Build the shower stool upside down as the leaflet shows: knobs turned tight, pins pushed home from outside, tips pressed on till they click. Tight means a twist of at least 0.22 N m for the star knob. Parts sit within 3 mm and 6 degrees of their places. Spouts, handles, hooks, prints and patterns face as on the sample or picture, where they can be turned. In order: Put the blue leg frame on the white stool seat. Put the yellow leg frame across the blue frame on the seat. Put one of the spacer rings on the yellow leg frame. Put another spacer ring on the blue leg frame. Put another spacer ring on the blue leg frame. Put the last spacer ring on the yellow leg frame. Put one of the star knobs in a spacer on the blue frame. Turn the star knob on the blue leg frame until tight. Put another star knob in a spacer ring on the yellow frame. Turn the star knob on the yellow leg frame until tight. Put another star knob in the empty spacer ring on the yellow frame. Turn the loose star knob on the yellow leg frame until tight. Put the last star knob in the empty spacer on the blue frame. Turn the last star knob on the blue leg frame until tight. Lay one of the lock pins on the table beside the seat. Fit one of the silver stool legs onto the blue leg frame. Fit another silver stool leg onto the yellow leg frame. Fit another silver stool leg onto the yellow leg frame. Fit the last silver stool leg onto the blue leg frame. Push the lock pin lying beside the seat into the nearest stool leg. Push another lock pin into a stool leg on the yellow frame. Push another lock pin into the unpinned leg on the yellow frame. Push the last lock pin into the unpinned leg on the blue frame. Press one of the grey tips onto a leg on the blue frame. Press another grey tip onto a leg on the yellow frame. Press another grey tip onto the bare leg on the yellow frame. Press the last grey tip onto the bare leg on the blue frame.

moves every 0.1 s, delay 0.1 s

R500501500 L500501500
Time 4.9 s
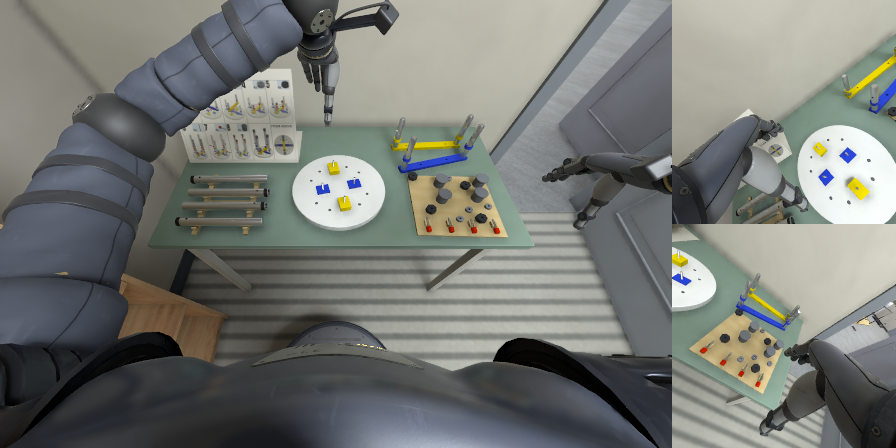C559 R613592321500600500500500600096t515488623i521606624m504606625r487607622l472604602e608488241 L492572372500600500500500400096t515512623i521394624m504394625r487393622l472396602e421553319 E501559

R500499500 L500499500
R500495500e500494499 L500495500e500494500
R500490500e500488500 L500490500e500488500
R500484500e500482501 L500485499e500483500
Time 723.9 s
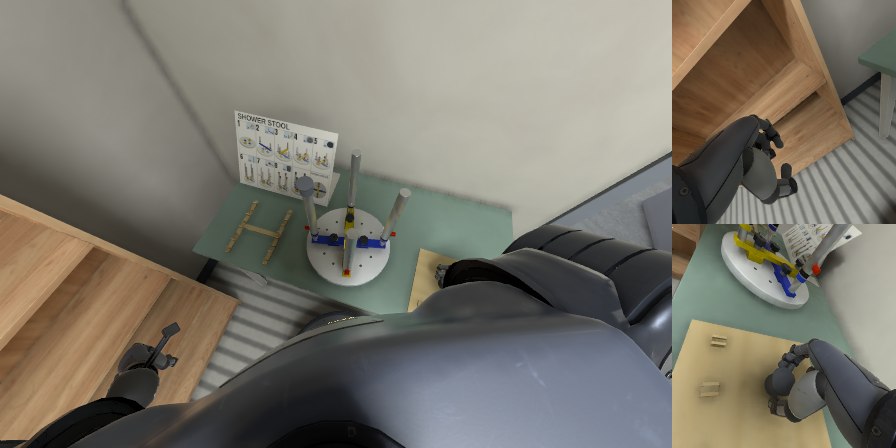C562 R593697298500600500435500576045t515517624i524577625m507577625r490540566l479539560e587611218 L384673242500600500594500467014t517473606i517433608m506456574r490460566l479461560e419599158 E480562

Ri500495500m500495500
Rt499503500i500495500m500495500
Rt499503500i500495500m500495500
Rt499500500i500495500m500495500
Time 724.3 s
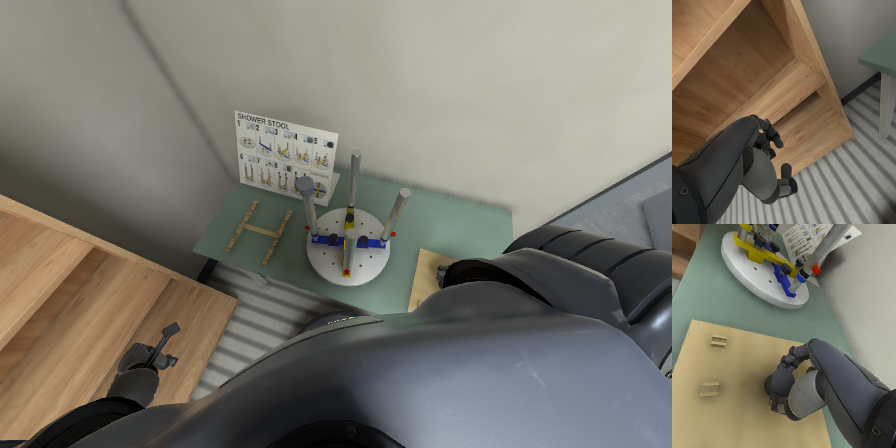C562 R593697298500600500435500576035t515520624i524570625m507570625r490540566l479539560e587611218 L384673242500600500594500467014t517473606i517433608m506456574r490460566l479461560e419599158 E480562

Ri500499500m500499500
Rt502517496i499493498m499493497r500500499l500500499
Rt504534489i498486495m499486494r500500497l500500497
Rt505544482i497480493m499480491
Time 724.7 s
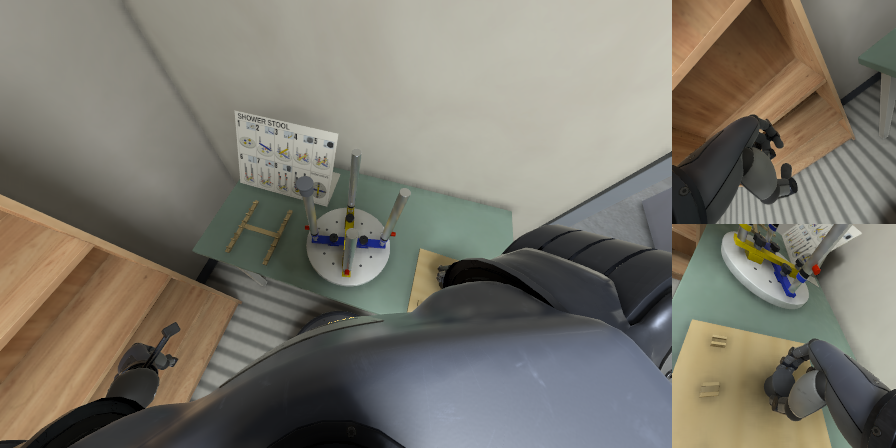C562 R593697298500600500435500576030t515523623i524568625m506568625r490540565l479539559e587611218 L384673242500600500594500467014t517473606i517433608m506456574r490460566l479461560e419599158 E480562

Rt504541483i497479493r500500497l501500497
Ri497478492m499479491r500500497l501501498
Rl501501498
Rr500500497l500500498
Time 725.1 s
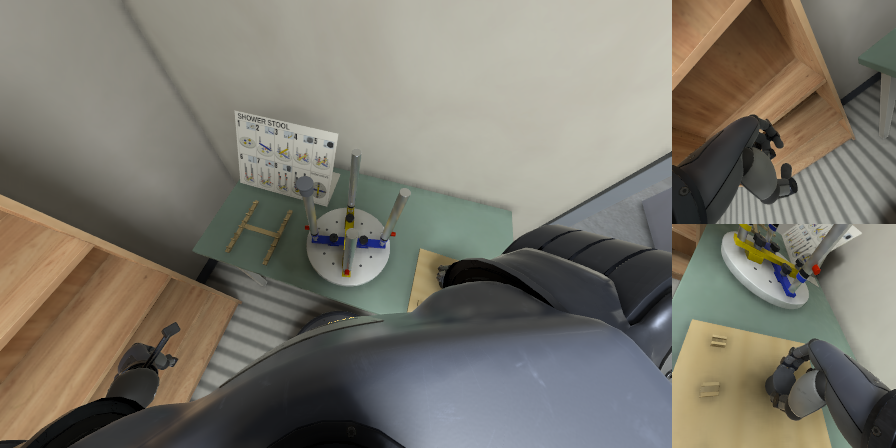C562 R593697298500600500435500576028t515525623i523568625m505568625r490540561l479540555e587611218 L384673242500600500594500467014t517473606i517433608m506456574r490460566l479461560e419599158 E480562

hold
Rr500500497l500500498
R499493500
R499480500
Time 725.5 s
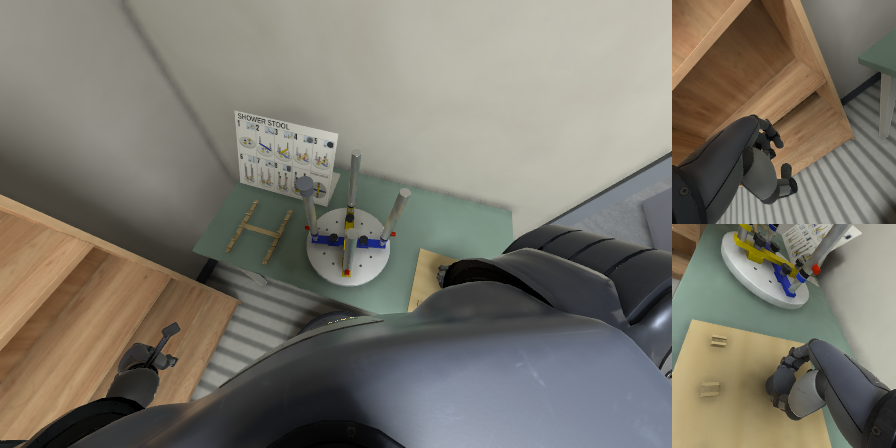C562 R593697298500600500435500576028t515525623i523568625m504568625r491540559l479540553e587611218 L384673242500600500594500467014t517473606i517433608m506456574r490460566l479461560e419599158 E480562

R498468503r499501498l500501498
R494460508
R488457515
R482458522t503540483r500502499l500501499
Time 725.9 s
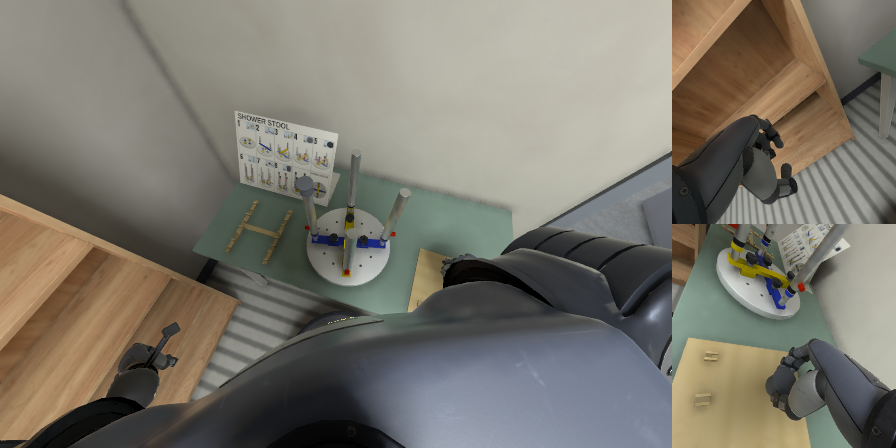C562 R590679301500600500435500576028t515525623i523568625m504568625r490541557l478541551e590605214 L384673242500600500594500467014t517473606i517433608m506456574r490460566l479461560e419599158 E480562

R477459527
R476459530e509504513
R475460530e509507518
R475460530e511507523
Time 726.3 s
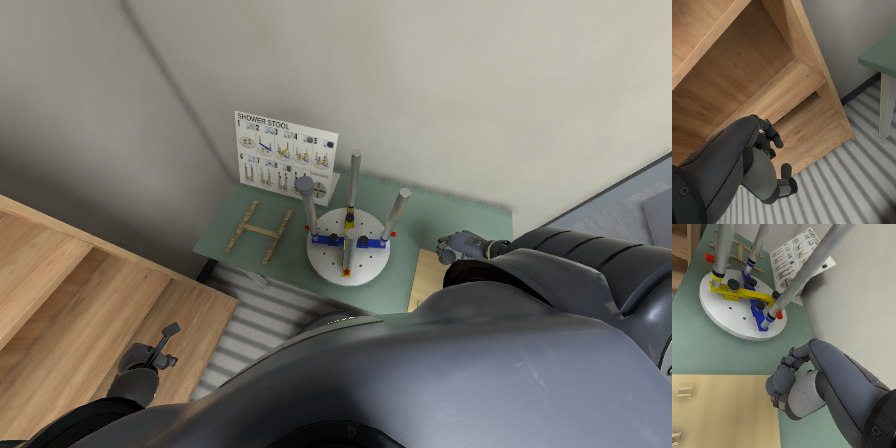C562 R580661313500600500435500576028t515525623i523568625m504568625r490543556l478542551e594605219 L384673242500600500594500467014t517473606i517433608m506456574r490460566l479461560e419599158 E480562

R475459530e513507528
R475459530e514508534
R475460530e514508539
R475460530e515506545
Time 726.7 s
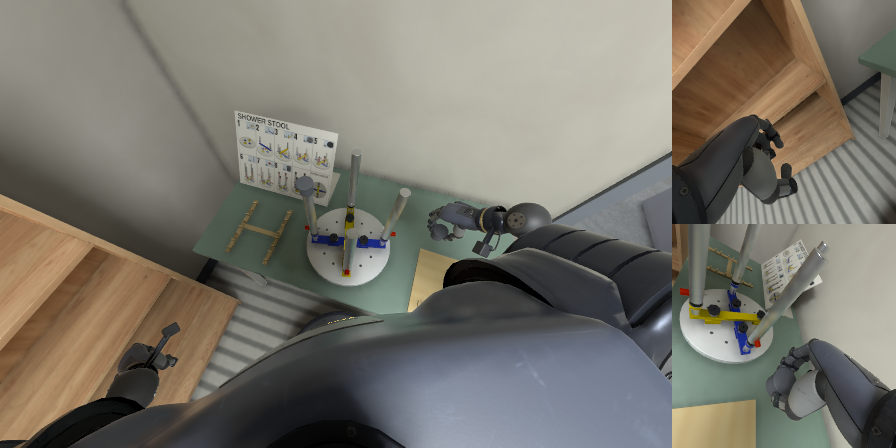C562 R571646324500600500435500576028t514525623i523568625m504568625r490543556l478542551e599608228 L384673242500600500594500467014t517473606i517433608m506456574r490460566l479461560e419599158 E480562

R475459530e515504550
R476459530e514501555
R475460530e512497559
R473461530e509492562
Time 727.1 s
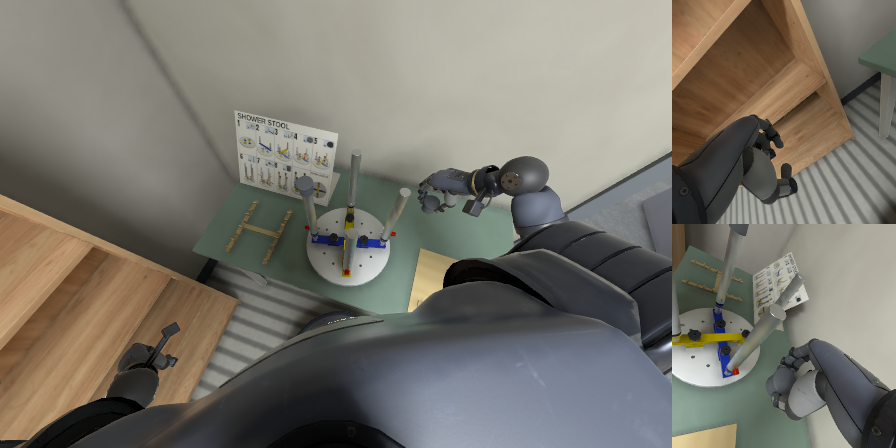C562 R559625338500600500435500576028t514525623i523568625m504568625r490543556l478542551e606609256 L383673242500600500594500467014t517473606i517433608m506456574r490460566l479461560e419599158 E480562

R470462529t503539483i498477492m501479491e506488563
R467464529e502485564
R464467528e496484563
R461469526e488484562
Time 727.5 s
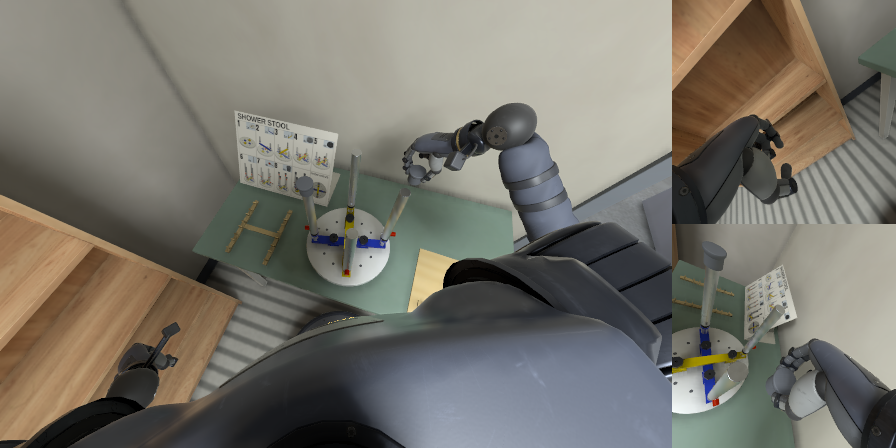C562 R545610351500600499435501576028t513525623i524567625m506569625r490543556l478542551e606603283 L383673242500600500594500467014t517473606i517433608m506456574r490460566l479461560e419599158 E480562

R457472525501499501500e479487559
R454476524e469491555
R451480522e461494550
R449483520e456496545
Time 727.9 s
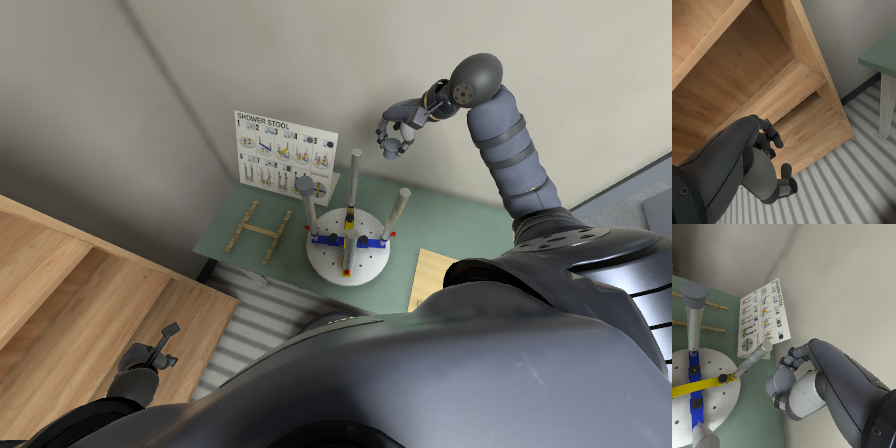C562 R525599360500600500434500575028t513525623i524567625m506569625r490543556l478542551e594599307 L383673242500600500594500467014t517473606i517433608m506456574r490460566l479461560e419599158 E480562

R455487516
R465491511
R479495507
R492498503
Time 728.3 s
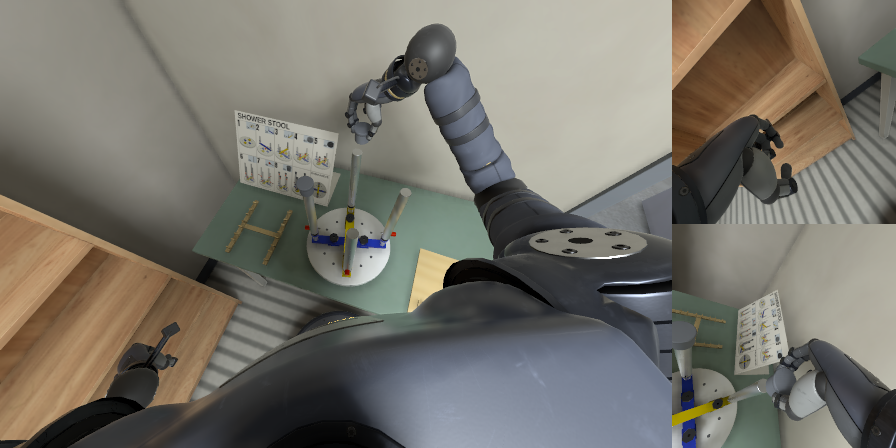C562 R511595365500600500434500575028t513525623i524567625m506569625r490543556l478542551e582598317 L384673242500600500594500467014t517473606i517433608m506456574r490460566l479461560e419599158 E480562

hold
hold
hold
Rt506540483
